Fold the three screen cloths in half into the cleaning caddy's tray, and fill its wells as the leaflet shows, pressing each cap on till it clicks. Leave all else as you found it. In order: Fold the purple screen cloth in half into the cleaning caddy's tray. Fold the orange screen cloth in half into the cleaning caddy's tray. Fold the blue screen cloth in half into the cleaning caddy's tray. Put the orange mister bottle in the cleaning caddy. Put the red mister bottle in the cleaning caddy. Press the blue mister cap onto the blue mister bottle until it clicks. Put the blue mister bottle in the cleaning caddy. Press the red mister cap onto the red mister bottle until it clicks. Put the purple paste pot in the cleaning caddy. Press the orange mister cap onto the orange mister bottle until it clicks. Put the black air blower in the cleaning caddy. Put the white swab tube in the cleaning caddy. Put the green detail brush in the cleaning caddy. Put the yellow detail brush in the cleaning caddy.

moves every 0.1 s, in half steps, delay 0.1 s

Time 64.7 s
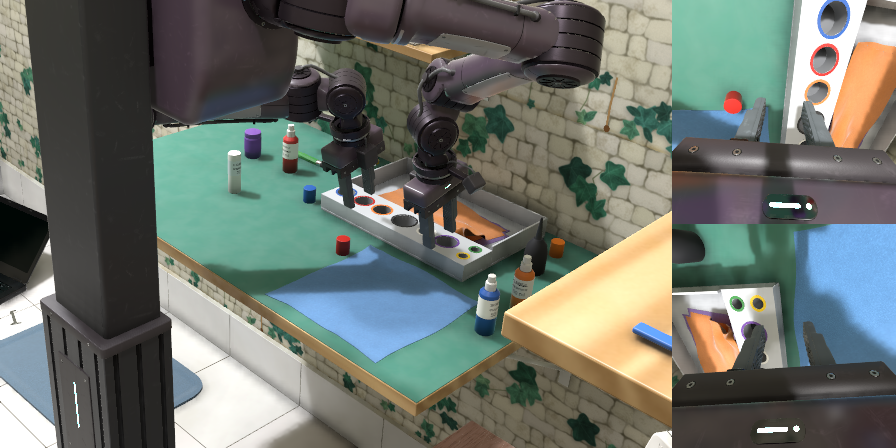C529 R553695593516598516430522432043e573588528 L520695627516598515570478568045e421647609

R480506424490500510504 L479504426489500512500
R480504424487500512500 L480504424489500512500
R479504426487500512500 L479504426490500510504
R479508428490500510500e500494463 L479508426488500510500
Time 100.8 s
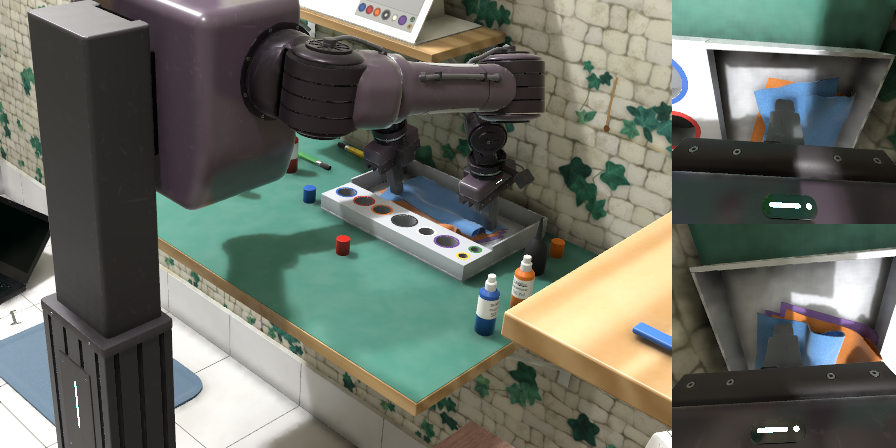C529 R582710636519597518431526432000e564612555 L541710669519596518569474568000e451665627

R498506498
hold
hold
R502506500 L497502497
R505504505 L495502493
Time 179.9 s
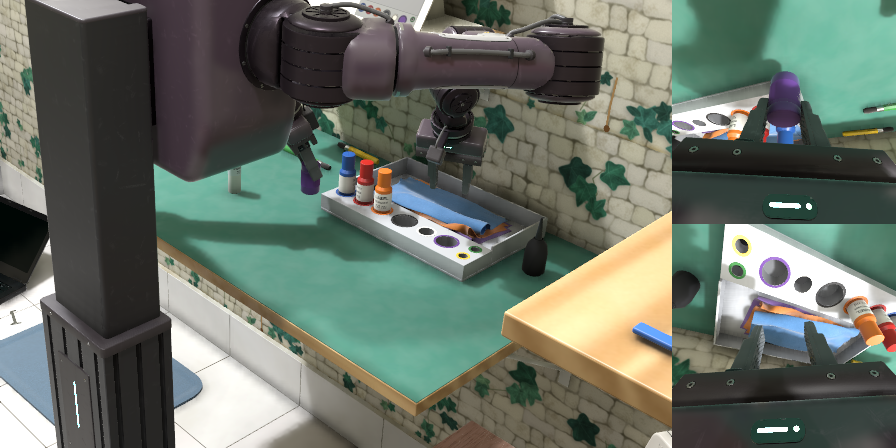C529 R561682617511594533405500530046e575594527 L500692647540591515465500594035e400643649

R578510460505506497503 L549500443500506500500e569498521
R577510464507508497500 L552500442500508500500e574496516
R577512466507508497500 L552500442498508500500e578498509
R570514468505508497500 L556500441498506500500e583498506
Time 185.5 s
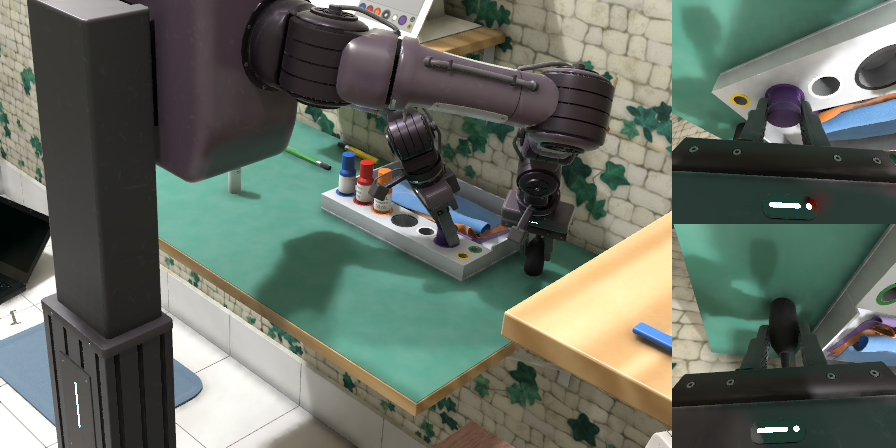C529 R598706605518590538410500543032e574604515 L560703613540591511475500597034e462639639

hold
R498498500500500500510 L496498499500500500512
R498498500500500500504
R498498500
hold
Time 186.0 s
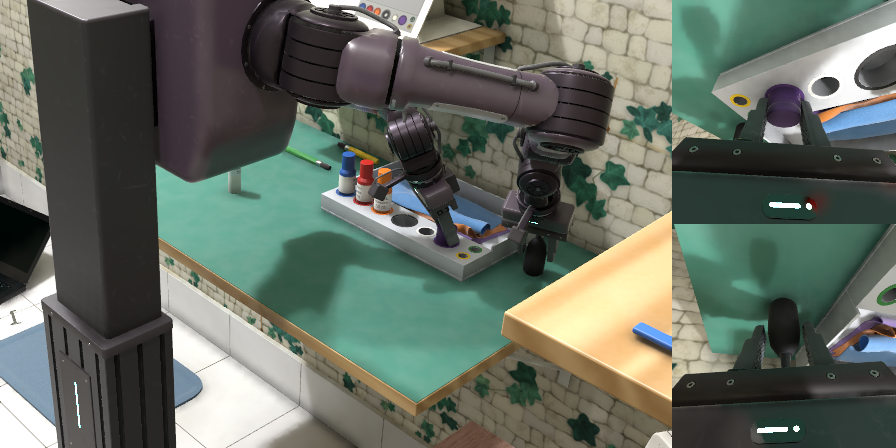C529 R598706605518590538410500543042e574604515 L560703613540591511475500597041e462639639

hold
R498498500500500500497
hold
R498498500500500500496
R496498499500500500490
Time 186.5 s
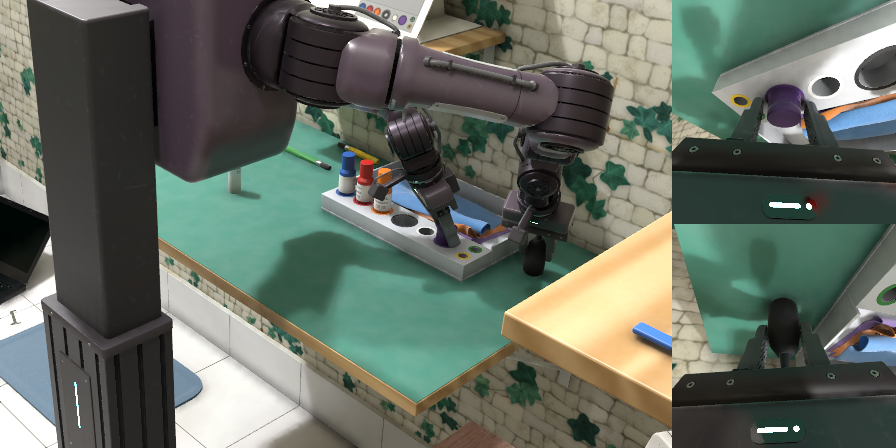C529 R598706605518590538410500543036e574604515 L560703613540591511475500597046e462639639

hold
hold
R498498500500500500497
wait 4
R496498499500500500507
hold
hold
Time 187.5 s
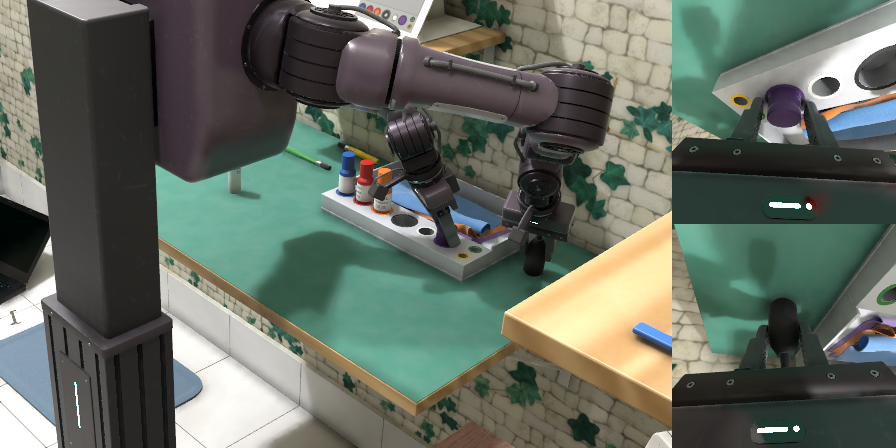C529 R598706605518590539410500543034e574604514 L560703613540591511475500597046e462639639

hold
R496490501 L494482499
R496480501 L490466500500500498500
R493464503 L475454503
R487456505498498498500 L456450507500498498500
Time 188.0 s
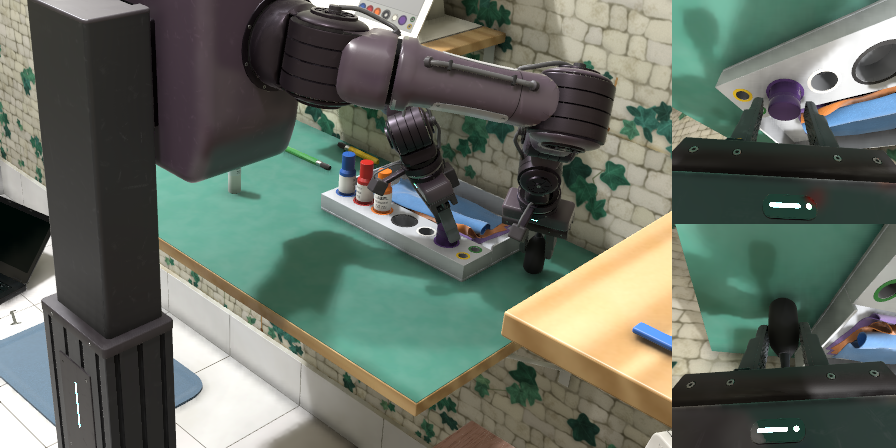C529 R598704605518590539410499543034e574603514 L560700613541591511475500597046e461639639

R486462507 L436460513500494498500
R487476505500498500500 L418476519500492498497
R489482506 L411484524501492496500e434512531
R486480509500496500500 L411486526503492497500e433502535
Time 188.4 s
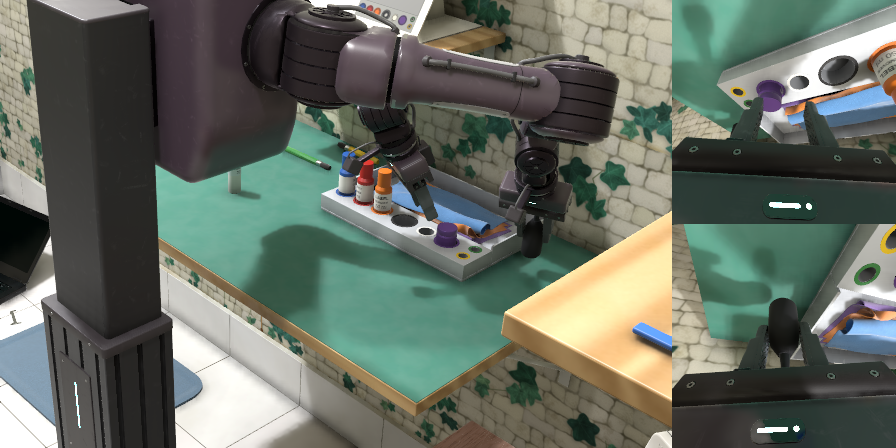C529 R595697606518591538409500542034e575600513 L547691615542590512471500596046e452642644

R481480512500496500500 L410488528502492498500e437482546
R477482513500496500500 L413488534500490498500e440458559
R474488517500496500500 L415490543500488500500e439442565
R471492520500496500500 L418494548500488500500e434436557
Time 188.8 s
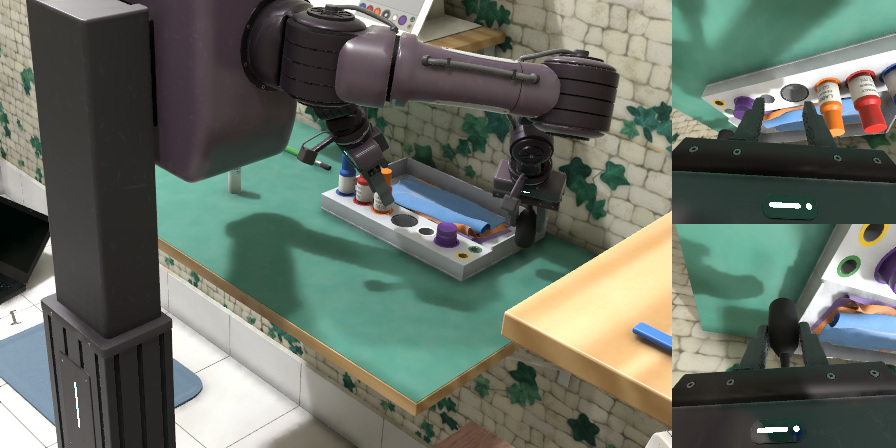C529 R592694609517591539408500539034e575599513 L528688622544588516465500594043e437639654

R471496520500496500500 L421496552500486500500e426448541
R469498520500496500500 L421496554500486502500
R469498518500496500500 L421496552500486502500
R471498518500494498500 L423496553500486500500
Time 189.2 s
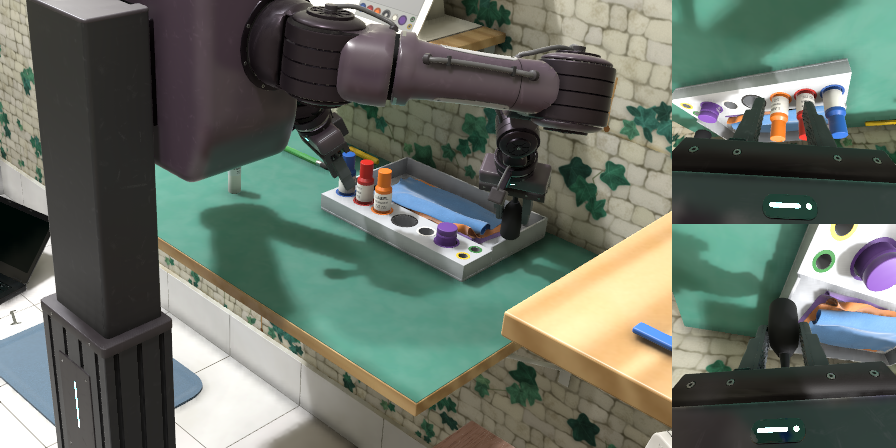C529 R586693614515591539407500537034e575599517 L511687634542588521456500590043e421628663

R471498518e499500524 L425496553500486500500
R471500520500496500500e498500528 L425496555500486500500
R471500520500494500500e498502526 L425496555500486500500
R469500522500494500500e498502526 L423498553500486500500
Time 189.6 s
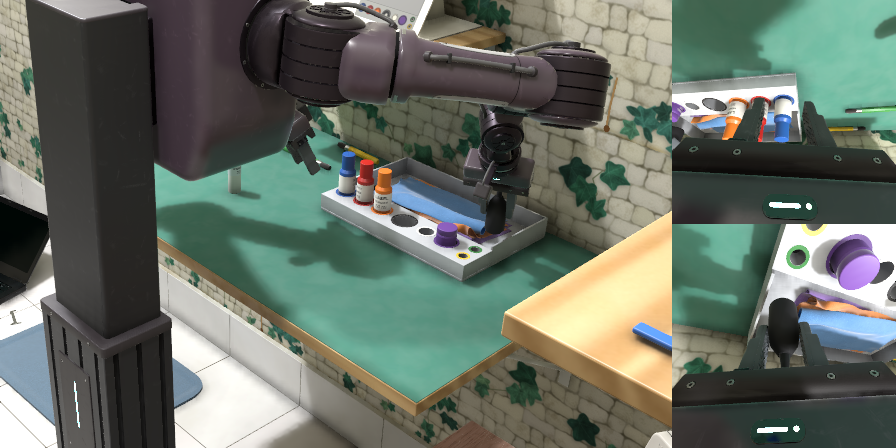C529 R580693618515591540406500533034e575599522 L494687646540588525446500584043e400619664

R455498529500494500500e496502536 L423498551500488500500
R441498536500492500500 L423498551500488500500
R430502538500490500500 L423502551500486500500
R424504537500488500500 L424508549500486500500
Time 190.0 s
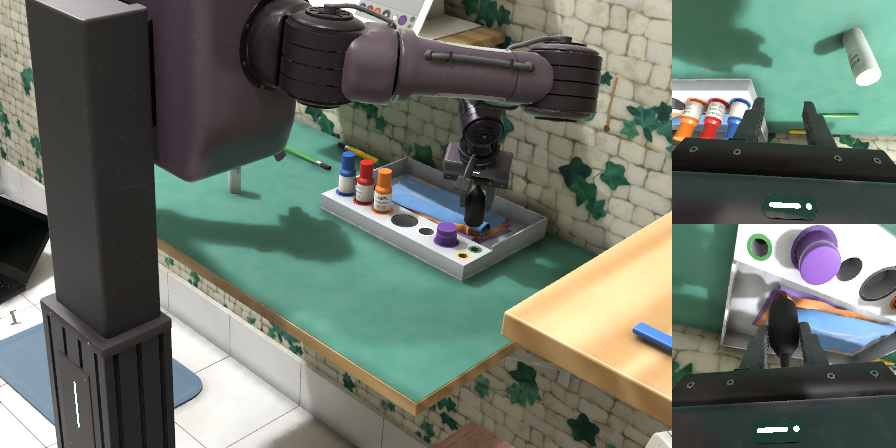C529 R570693625512591540404500528034e574600529 L478686658537588529438500578043e380606659

R428504529502490500500 L429512544500488500500
R432504522502492500500e490504537 L436516539500490500500
R431504507500492500500 L458528526500494500500
R429506497500494500500 L482536517
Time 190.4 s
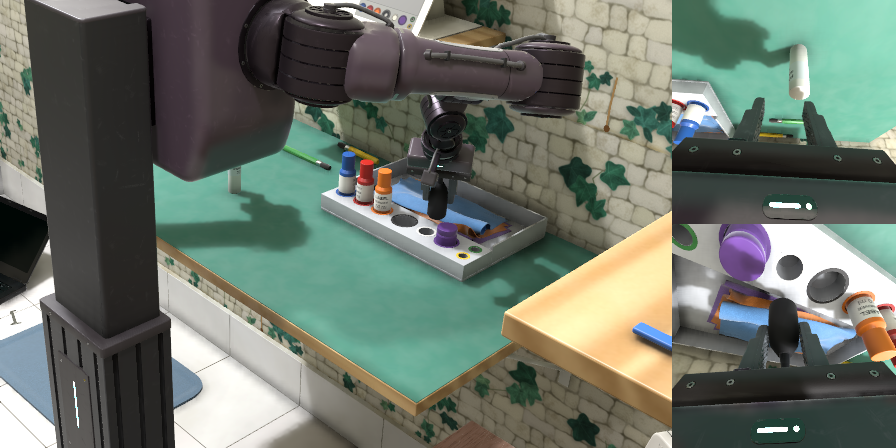C529 R554694632509590542402500521034e572602538 L462689669534589532431500572043e370593652

R443506490 L498538508502498500500
R464504488 L505532503
R484502488 L504518499500500500500
hold
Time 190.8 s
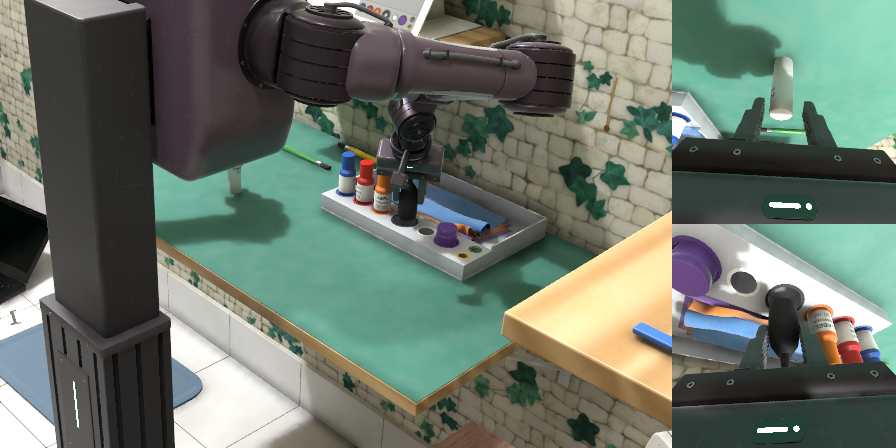C529 R542696632508590542402500518034e570604541 L460697672533588533430500571043e371596653

L498498498
hold
hold
hold
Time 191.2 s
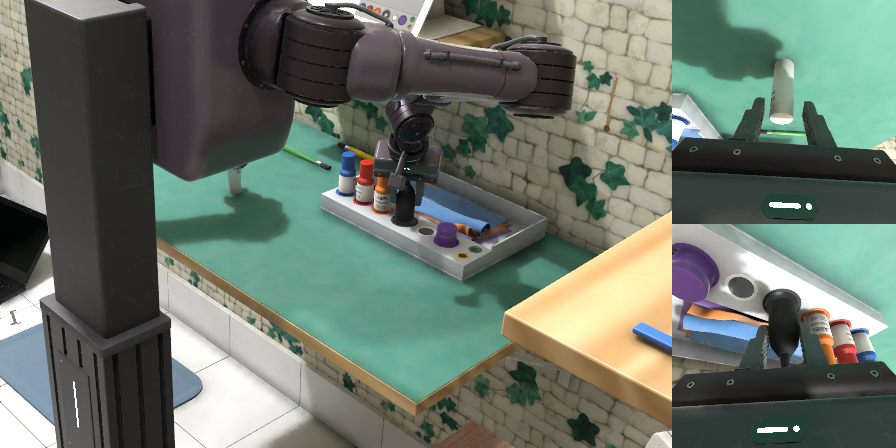C529 R541696631508591542402500518034e570605541 L460698672533588533430500571043e371596653

hold
R501498496 L503500497
hold
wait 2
R501502496 L500498498500500500492
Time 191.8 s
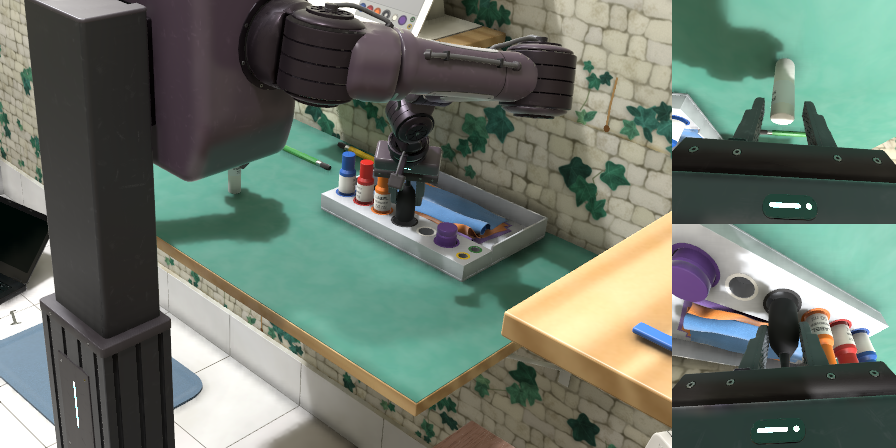C529 R542696631508591542402500518034e571604541 L461698672533588533430500571043e371597653

R501506496 L502498498500500500491
R501508496
R501508496 L503498497
R499506496 L501498496500500500494
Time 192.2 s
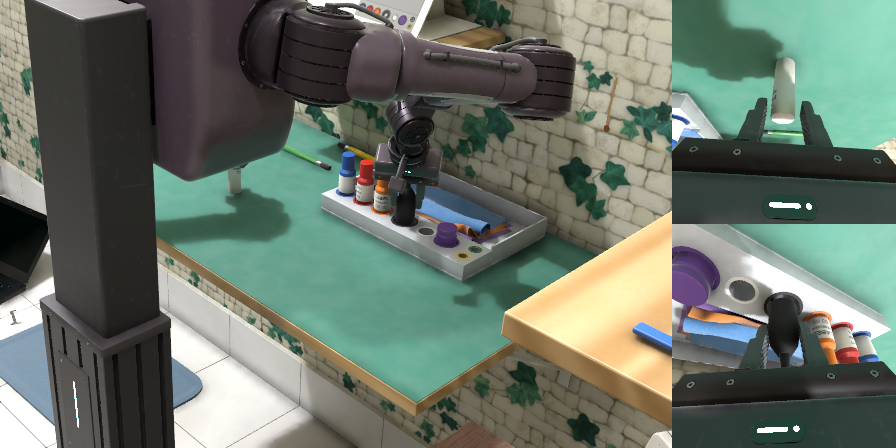C529 R542697631508591542402500518034e570605541 L461698672533589533430500571034e371597654

R498506498
hold
hold
hold
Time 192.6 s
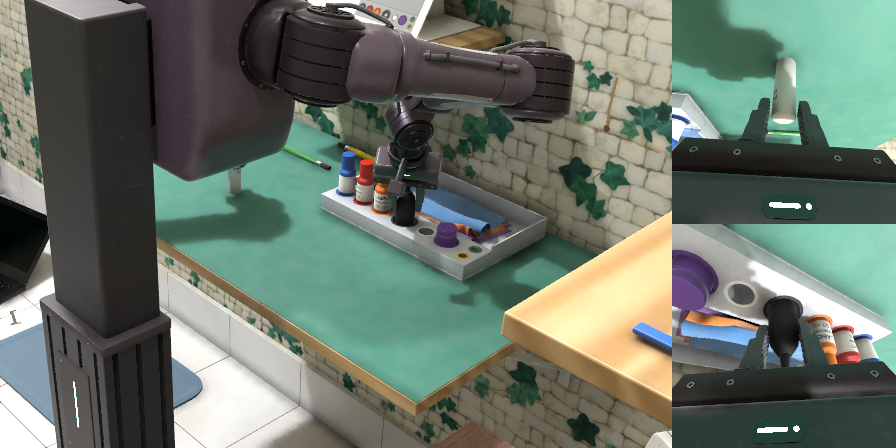C529 R542699631508591542402500518034e570606541 L461698672533589532430500571032e371597654

R501506496 L500498498502500500491
R501512496 L500498498502500500481
R499514496
R500512498 L498498498500500500490
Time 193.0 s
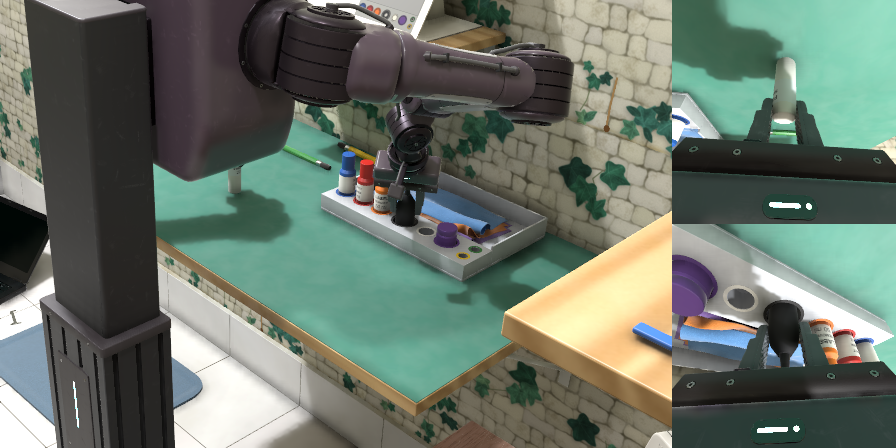C529 R542701631508591542402500518034e570607541 L461698672533588533430500571024e371597654

R500512498 L498498498500500498490
R498512498e496502509
R498508498 L501498496500500500500
R500504498
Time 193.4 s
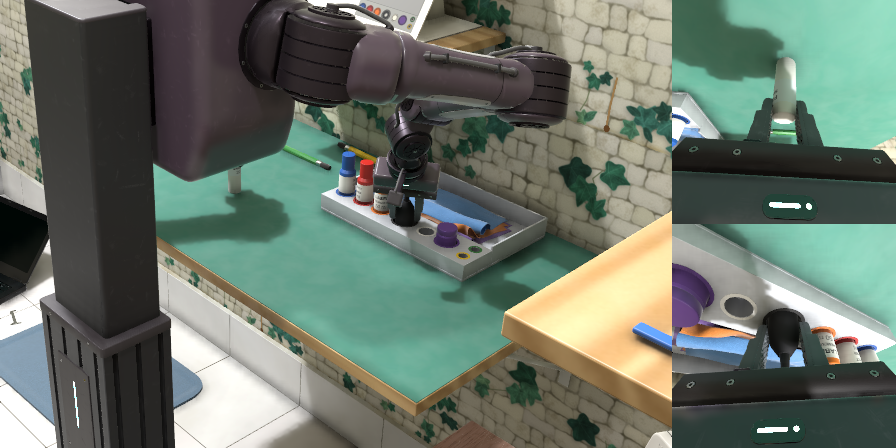C529 R542704631508591542402500518034e570608541 L461698672534588533430500571024e371597653

L500498498
hold
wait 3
R500500498500500500513
hold
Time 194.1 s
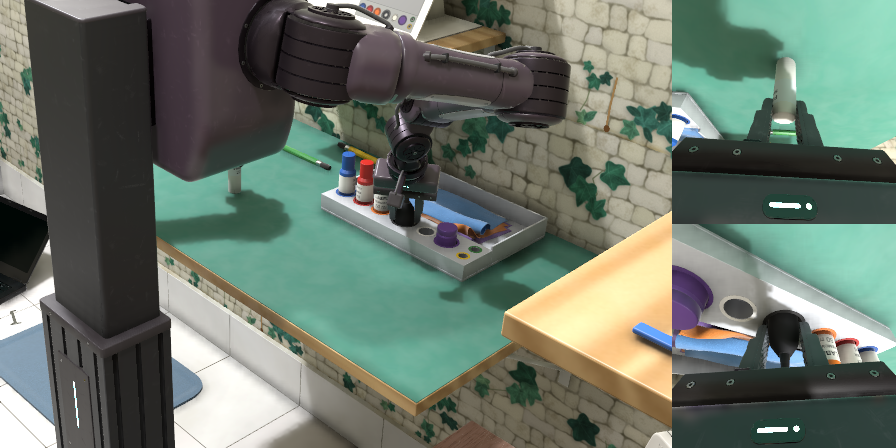C529 R542704631508591542402500518034e569608542 L461698672534588533430500571024e371597654

hold
hold
hold
R499498496
hold
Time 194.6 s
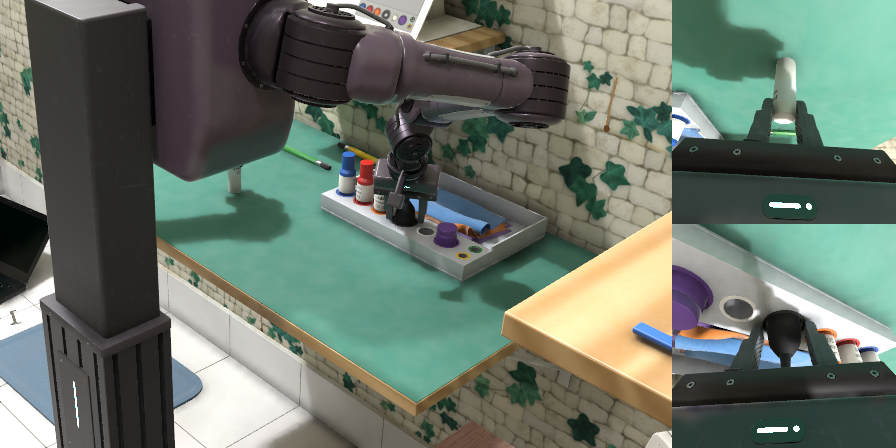C529 R542704631508591542402500518047e569608542 L461698672533588533430500571024e371597654

hold
R500498498
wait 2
R499484494 L500492498
R498466489 L503484497
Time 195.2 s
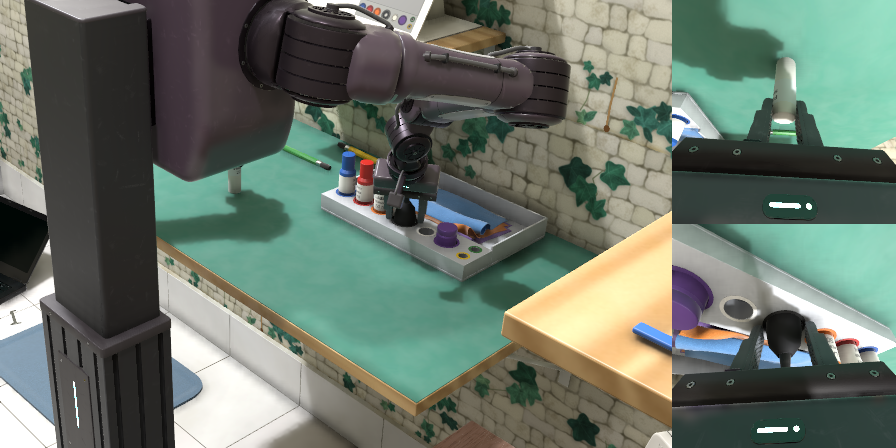C529 R542704631508591542402500518047e569608542 L461698672533588533430500571024e371597654

R499448477 L508474493
R500438463502500500500 L517466489500502500500
R505446448504500499500e520468447 L540460476500508500500
R512462433504502499500 L560462460500512500500
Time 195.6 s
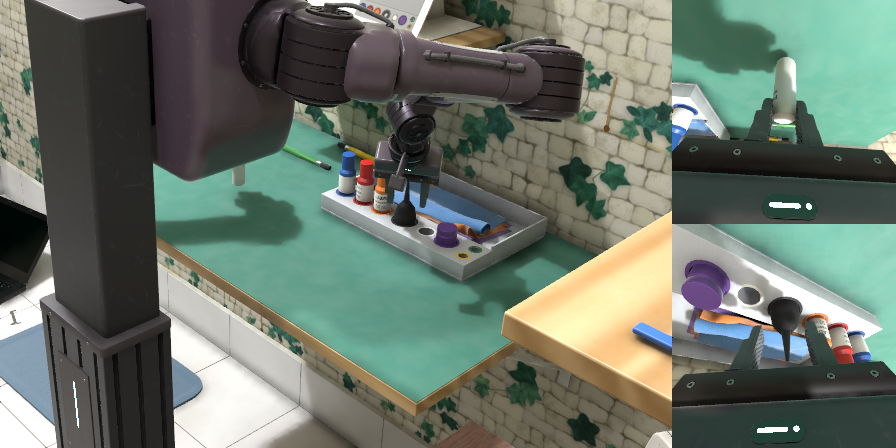C529 R542692625508590543402500518047e572604536 L464692671534588532431500572024e371596654

R527478430504504499500 L569474454500514500500
R543488432504506499500 L570486452500516500500
R555492434504506499500 L563492454500514500500e557546529
R560494433504508499500 L554494459502514500500e556540524
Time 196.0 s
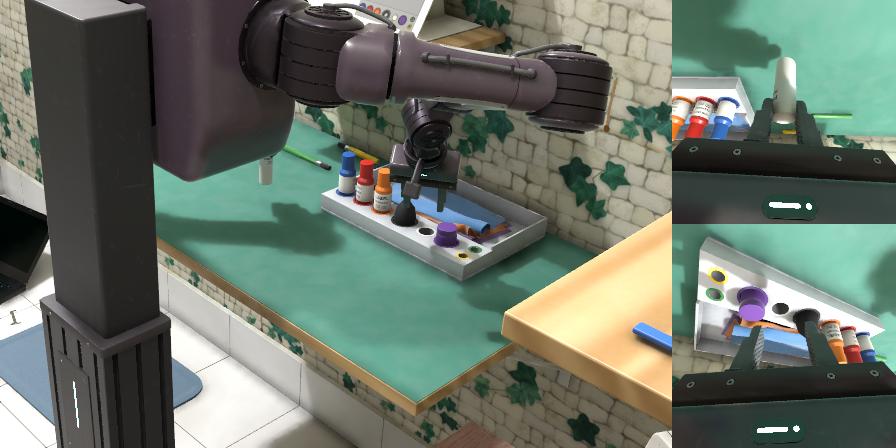C529 R549688610510588546402500522047e575600518 L479687660538588528440501580024e379605658

R560496433504508499500 L552496458502514500500
R557496435504508501500e481490416 L555496455500514500500
R554496440502508500500e482484431 L562496452500516500500
R554496448502506498500 L569496445500518500500
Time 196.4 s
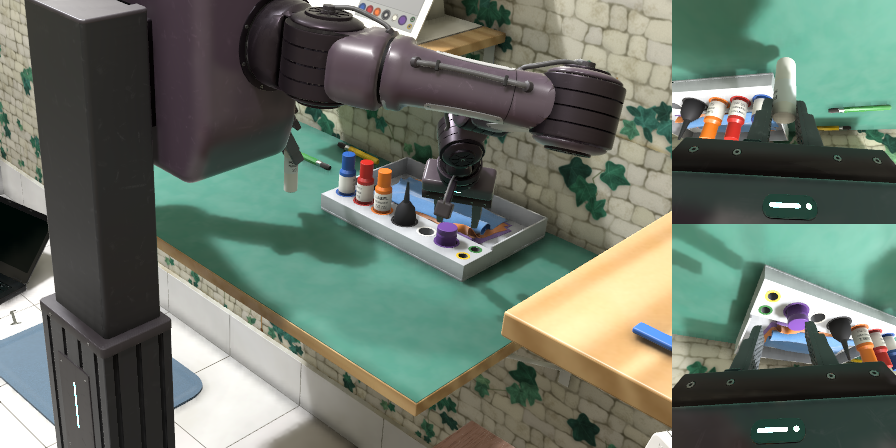C529 R562687596514587547404500528047e572598497 L492687651540588524449500586024e392614663

R553498452502506498500 L570498443500516500500
R555500455500506500500 L570498442500514500500
R552500458500504500500 L568498439500514500500
R549500462500504500500 L567498439500514500500
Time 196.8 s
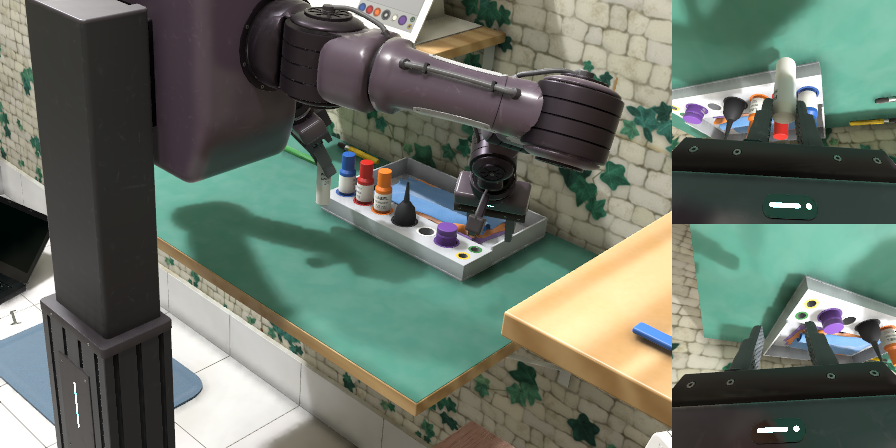C529 R574687585516587547405500532047e567596484 L508686638543588519459500591024e411624665

R546500467500504500500 L565500438500514500500e588522489
R543498471 L566500441500512500500e589516485
R538498474500502500500 L568500443500512498500e584514479
R531498478500504498500 L571500448500512498500
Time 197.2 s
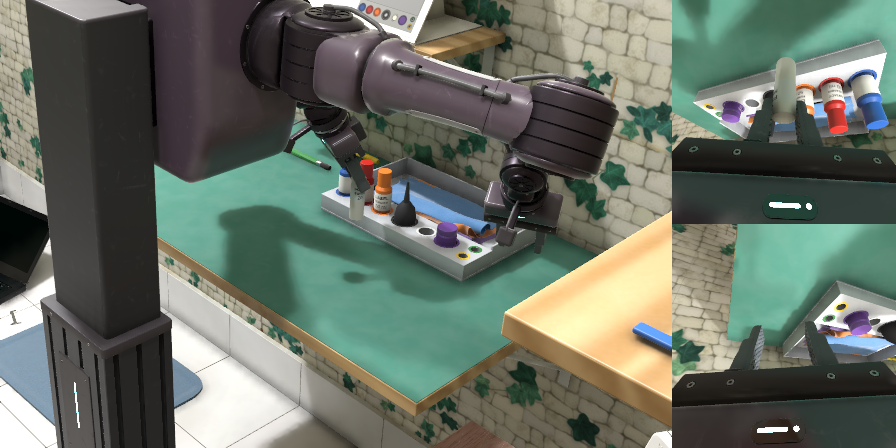C529 R585687578517587547406500534047e564595478 L523687625544588515469500595024e431630662

R522498484 L577500466498508500500
R514498491 L579500484498506500500
R511498496 L579500503
R509498498 L573502514
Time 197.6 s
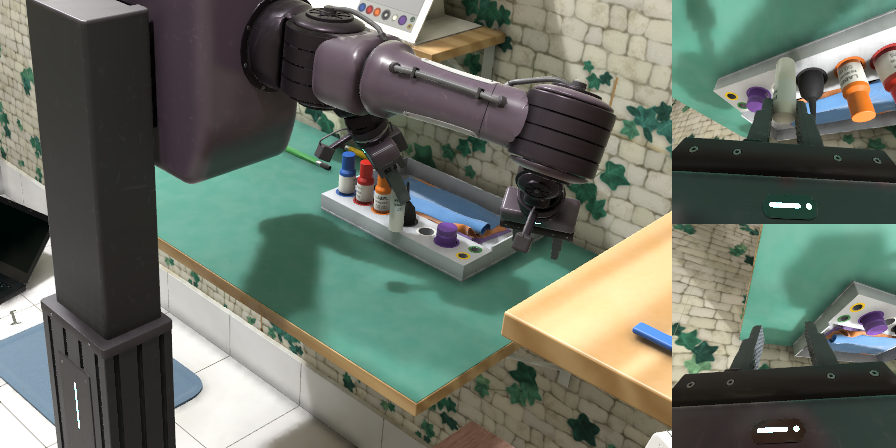C529 R590687575518586547406500535047e562595475 L541687618545589512475500597024e447631656

R505498497 L556500516
L536498512
L517498506
R496498499
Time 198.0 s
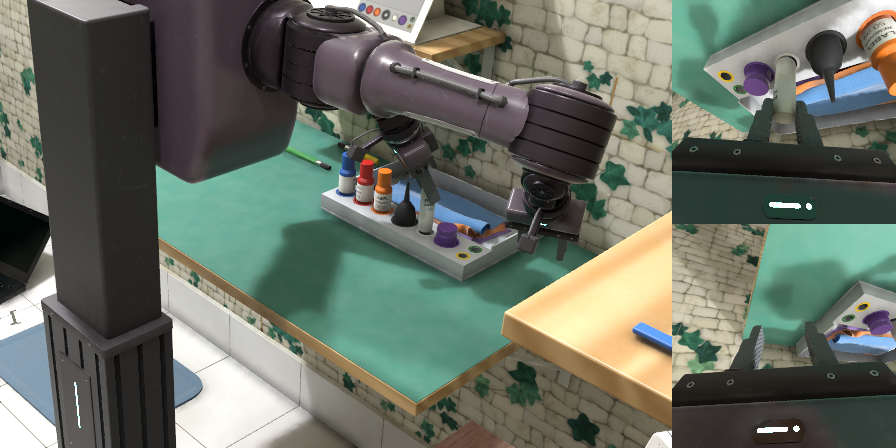C529 R591687574518586547406500535047e562595475 L552688621545588512475500597024e455630652

hold
R498498500
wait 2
R496496501
R495496503 L494498501
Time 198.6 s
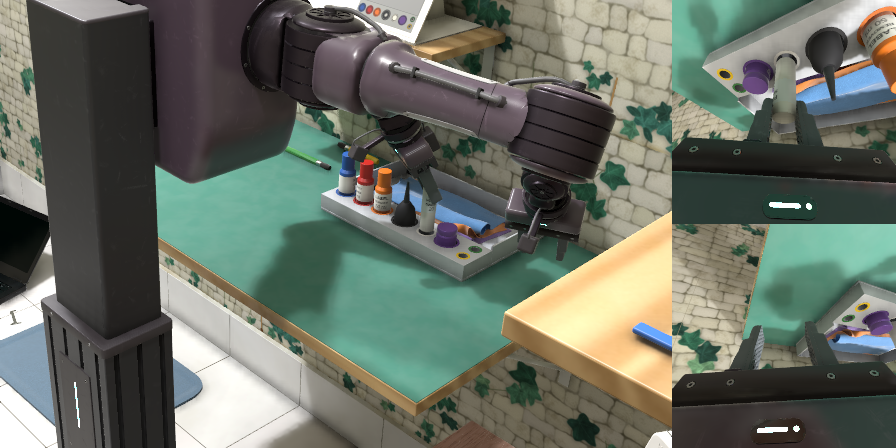C529 R591687574518586547406500535047e562595475 L553688621545588512475500597024e456630652

hold
hold
R496498499
hold
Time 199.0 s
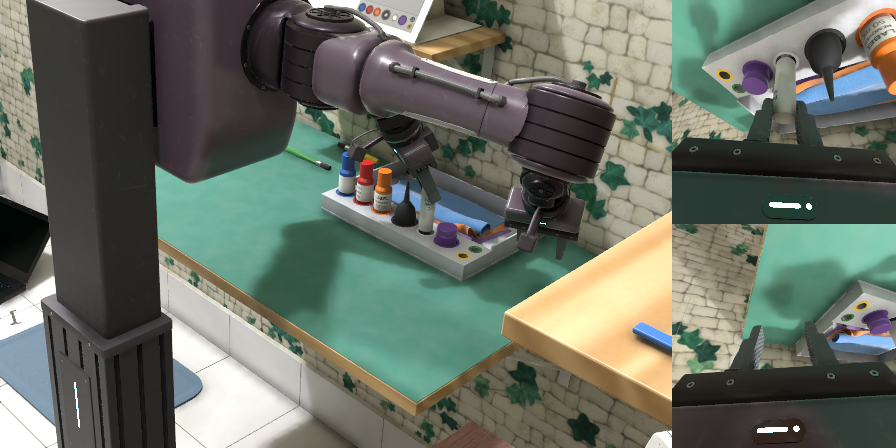C529 R591687575518586547406500535047e562595475 L552688621545588512475500597024e455630652

L498500500
L500504500
L500506500
L498506500
L496506499
